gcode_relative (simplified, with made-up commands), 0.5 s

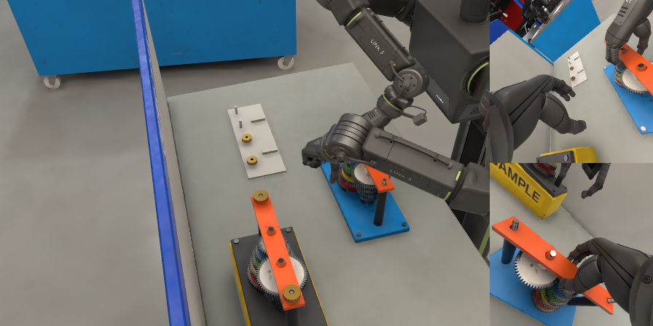R 338 117 157, 0 1 -100, 100 -2 0, 30, tips 12 18 104, 20 61 105, 5 61 105, -8 36 47, -18 35 43. L 479 218 230, 0 0 -100, -26 97 0, 48, tips 13 -9 104, 20 -69 105, 5 -70 105, -8 -34 55, -18 -33 50. Base. Camera 756 980 1047, -10 -71 -70, -97 21 -8

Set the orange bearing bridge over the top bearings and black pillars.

T1 G91 G1 X-0.3 Y0.2 Z4.2 A0.0 B0.0 C0.0 S34.9
T1 M100 (thumb) -3.9 -28.0 8.2
T1 M100 (index) 1.5 14.4 2.9
T1 M100 (middle) 0.8 15.6 4.3
T2 G91 G1 X23.0 Y-61.4 Z-37.3 A0.0 B0.2 C-2.1 S38.9
T2 M100 (thumb) 0.2 -3.5 0.5
T2 M100 (index) -0.3 2.9 0.9
T2 M100 (middle) 0.0 3.9 0.1
T2 M100 (ring) 0.0 0.0 1.4
T2 M100 (little) -0.3 0.0 1.0
